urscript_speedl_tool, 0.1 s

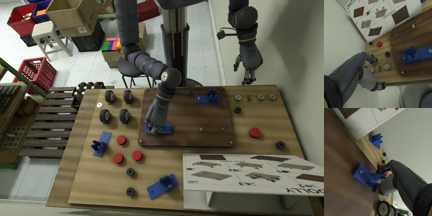R -101 629 282, -45 89 1, -11 -4 -99, 34, tips 12 21 126, 22 69 127, 4 71 128, -9 33 67, -19 34 61. L 280 576 480, 0 100 2, -27 -2 96, 63, tips 15 -8 124, 21 -85 125, 4 -86 125, -9 -33 67, -20 -34 61. Camera 1548, -9 86 50, 99 11 0

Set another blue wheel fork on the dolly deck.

speedl(in_tool([0.010, -0.001, 0.021, 0.00, 0.00, 0.00]), a=5) # right
rq_move(204) # right
set_thumb([0.000, 0.000, 0.000]) # right
set_index([0.000, 0.000, 0.000]) # right
set_middle([0.000, 0.000, 0.000]) # right
set_ring([0.000, 0.000, 0.000]) # right
set_little([0.000, 0.000, 0.000]) # right
speedl(in_tool([0.000, 0.000, 0.000, 0.00, 0.00, 0.00]), a=5) # left
rq_move(88) # left
set_thumb([0.000, 0.000, 0.000]) # left
set_index([0.000, 0.000, 0.000]) # left
set_middle([0.000, 0.000, 0.000]) # left
set_ring([0.000, 0.000, 0.000]) # left
set_little([0.000, 0.000, 0.000]) # left
